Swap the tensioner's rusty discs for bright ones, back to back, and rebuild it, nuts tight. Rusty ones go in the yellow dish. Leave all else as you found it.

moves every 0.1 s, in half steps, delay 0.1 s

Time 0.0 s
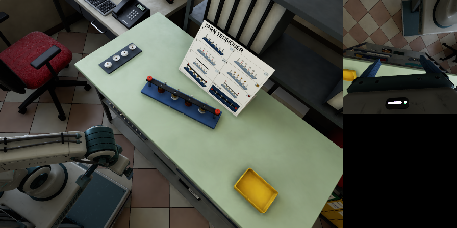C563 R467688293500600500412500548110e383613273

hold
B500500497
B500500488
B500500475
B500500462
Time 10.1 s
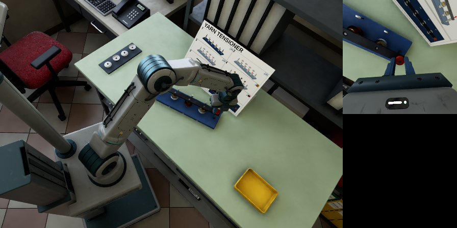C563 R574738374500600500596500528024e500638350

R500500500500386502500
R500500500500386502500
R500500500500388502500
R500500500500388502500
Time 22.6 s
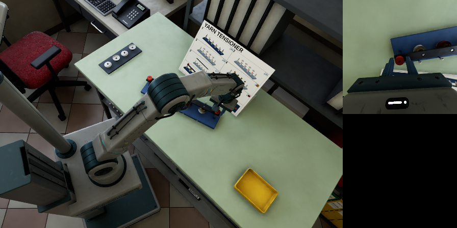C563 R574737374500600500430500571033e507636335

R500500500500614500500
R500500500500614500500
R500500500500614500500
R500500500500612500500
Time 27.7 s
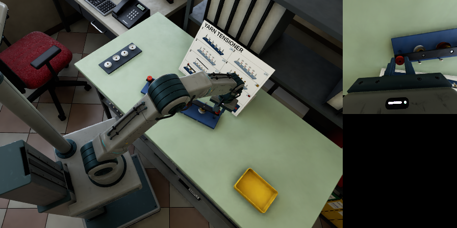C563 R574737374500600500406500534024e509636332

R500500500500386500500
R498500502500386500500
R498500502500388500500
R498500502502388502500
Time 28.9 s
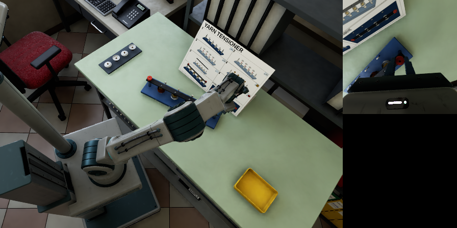C563 R574736374500600500555500416024e521643314

R498500500502476500510
R498500500500496500509
hold
hold
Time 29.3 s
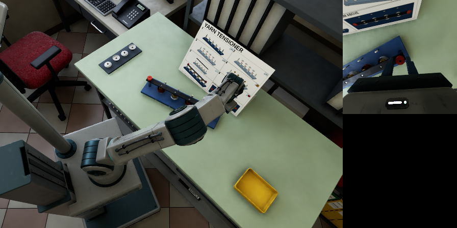C563 R574736374501600500564499423033e521644313

R500500500500508502500
R500500500500548502500
R500500500500590500500
R500498500500610498500
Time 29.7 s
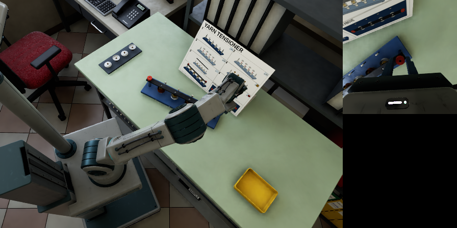C563 R574737374500600500535500406033e519642316

R500500500500612500500
R500500500500612500500
R500500500498614500500
R500498500498614500500
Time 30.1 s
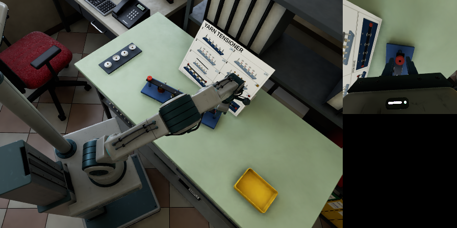C563 R574736374500600500454500411033e515639322

R500500500500614500500
R500500498500614500500
R500500500500614500500
R500500500500612500500
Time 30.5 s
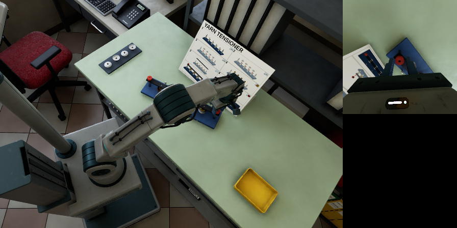C563 R574736374500600500403500475033e511637328

R500500500498612500500
R500498500498614500500
R500500500500614500500
R500500498500612500500
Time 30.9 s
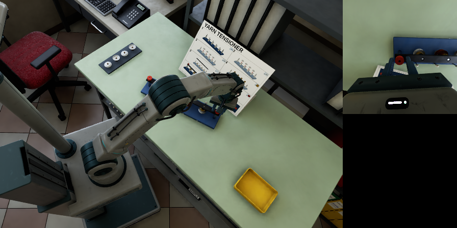C563 R574736374500600500417500555033e508636334

R500500498500612500500
R500500502500614500500
R500500502500614500500
R500500500500614500500
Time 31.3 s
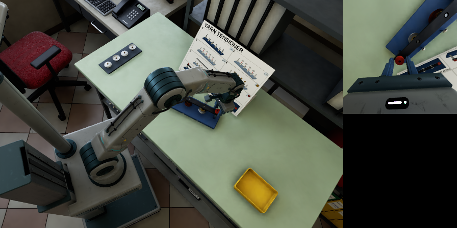C563 R574736374500600500485500599033e505636340

R500500498500614500500
R500500498500612500500
R500500500500612500500
R500500500500614500500
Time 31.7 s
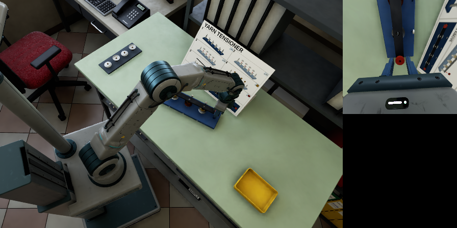C563 R574737374500600500563500577033e502637346

R500500500500614500500
R500500500500614500500
R500500500500612500500
R500500500500612500500
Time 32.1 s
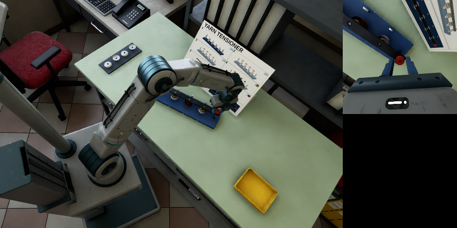C563 R574737374500600500600500504033e499638352

R500498498500614500500
R500498500500614500500
R500500500498614500500
R500500500498612500500
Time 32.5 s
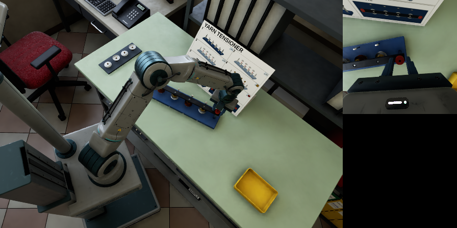C563 R574736374500600500570500428033e496641359

R500500500500604500500
R500500500500566500500
R500500500500526500500
hold
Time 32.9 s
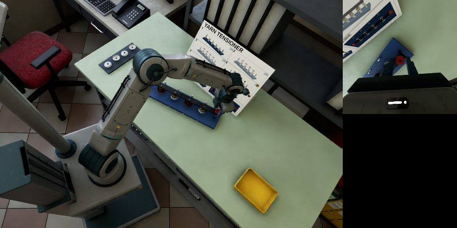C563 R574736374500600500526500404033e494643363

R500500498500500500486
hold
hold
hold
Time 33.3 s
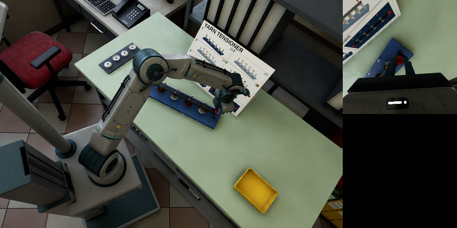C563 R574736374500600500526500403023e494643363

hold
R500500500500500500495
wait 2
R500500500500452500500
R500500500500406500500
R500500500500388500500
R500500500500388500500
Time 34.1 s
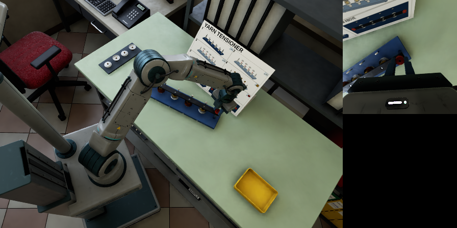C563 R574736374500600500572500431023e496641359

R500500500500386500500
R500500500500386500500
R500500500500386500500
R500500500500386502500
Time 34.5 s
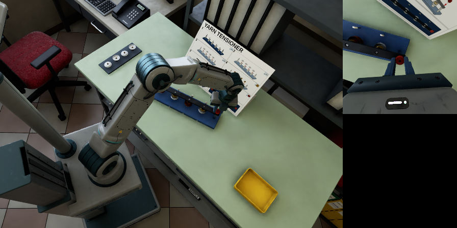C563 R574736374500600500600500507023e499638352

R500500500500386502500
R500500500502388502500
R500500500502388502500
R500500500500386500500
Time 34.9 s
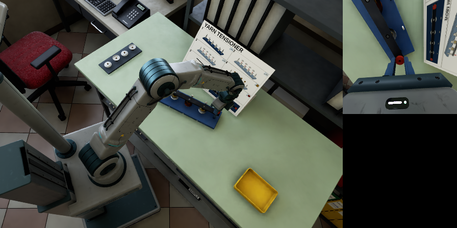C563 R574736374500600500561500579023e502637345

R500500500500386500500
R500500500500386500500
R498500500500386500500
R498500500500386502500
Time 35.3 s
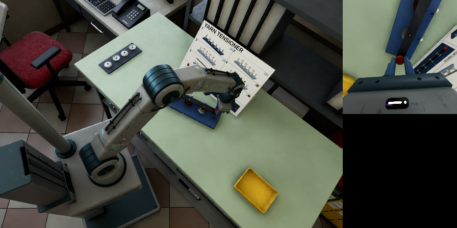C563 R574736374501600500482500598023e505636339

R498500500500388502500
R498500500500388500500
R498500500500386500500
R498500500500386502500
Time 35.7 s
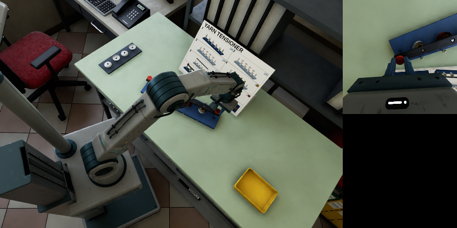C563 R574736374501600500415501553023e508636333

R498500500500386502500
R498500500502386502500
R498500500502386500500
R498500500500388500500
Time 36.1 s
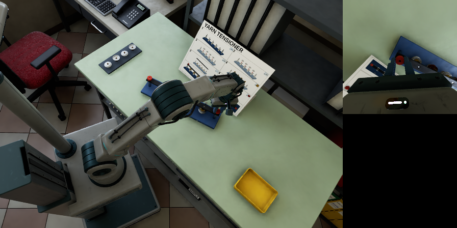C563 R574736374500600500404500472023e512637327

R498500500500388500500
R498500500500386502500
R498500500500386502500
R500500500502386500500
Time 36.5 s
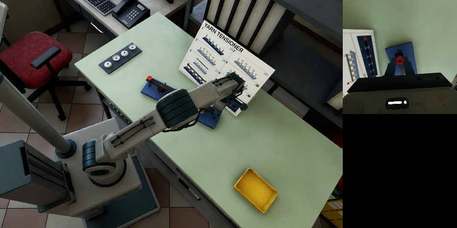C563 R574736374500600499457499410023e515639322

R500500500502386500500
R500500500502388500500
R500500502500388500500
R498500500500394500500
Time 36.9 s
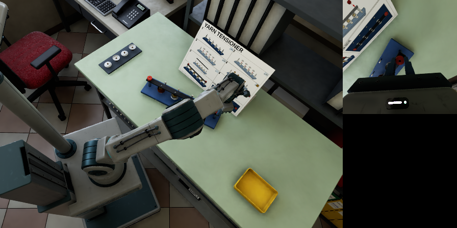C563 R574736374500600500538500407023e519642315

R498498500500432500500
R500496500
hold
hold
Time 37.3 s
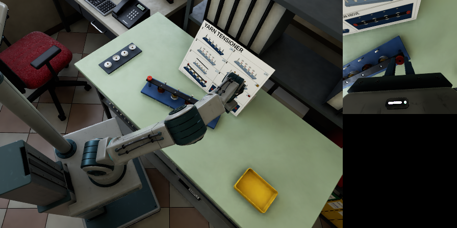C563 R574736374500600500563500423023e520643313

R500500500
hold
R500498500
R500490500
R500480500500502500500
R500476498500520500500
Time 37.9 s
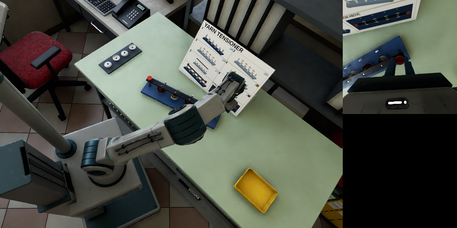C563 R574733374500600500563500422023e520643313

R502478496500544500500
R509488487500570500500
R514500475500590500500
R521518466500598500500
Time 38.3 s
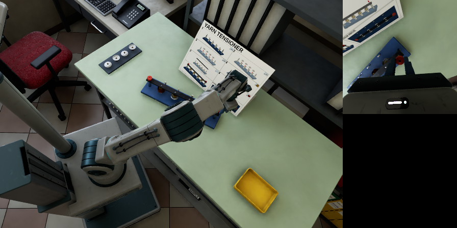C563 R576731371500600500520500402023e517640315

R524530460500600500500
R526536458500600500500
R526536458500600500500
R526536458500600500500
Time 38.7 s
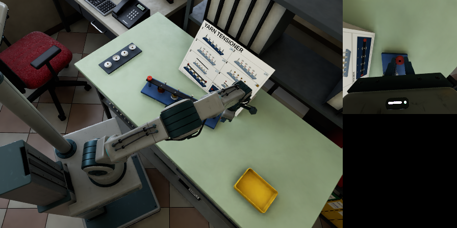C563 R581738363500600500449500414023e517640316

R526538456498602500500
R526538456498602500500
R526538460500600500500
R523540466500600500500
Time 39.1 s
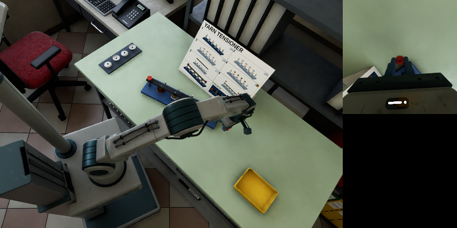C563 R587746354500600500404500472023e519643319

R517542471500596500500
R510538481498580500500
R505532490498558500500
R502526498500532500500
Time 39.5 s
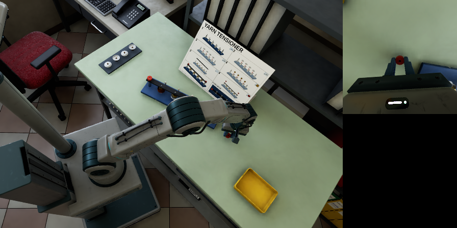C563 R589754349500600500405500530023e522646323

R500524500500512500519
hold
R500504500
hold
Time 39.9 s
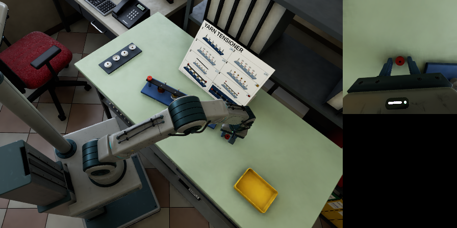C563 R589757349500600500407500536042e523648324

hold
hold
R500484500
R498464502500504500500
R485444511500528500500
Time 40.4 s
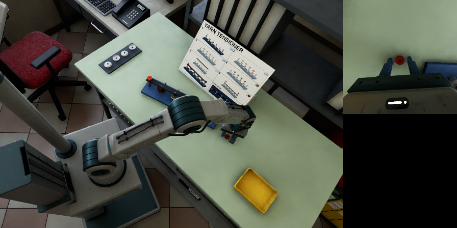C563 R589754349500600500407500536042e521646323

R468434523500556500500
R446434539500572500500
R429442548500578500500
R421454555500580500500
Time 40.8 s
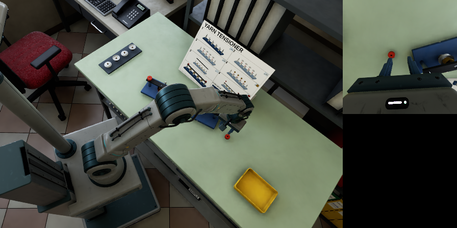C563 R579741357500600500434500575042e509636329

R416464559500580500500
R414474560500578502500
R412482562500578502500
R412486562500578502500
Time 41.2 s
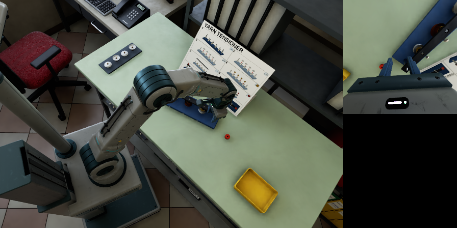C563 R561735370500600500487500599042e495628336

R412488562500578500500
R412488562500580500500
R410488562500580500500
R412488562500578502500
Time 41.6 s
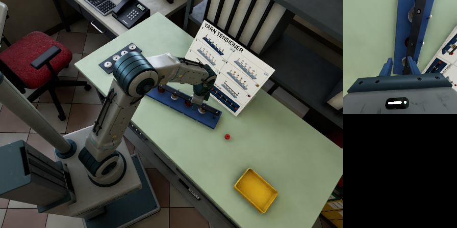C563 R542732383500600500543500590042e482624342

R412488562500578502500
R412488562500578500500
R410488562500578500500
R412486562500580500500
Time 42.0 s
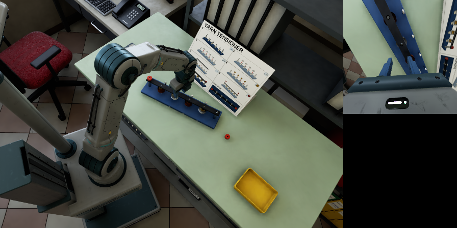C563 R523730397500600500585500552042e470622346

R412488562500580500500
R412488562500578500500
R412488562500578500500
R416488559500576500500
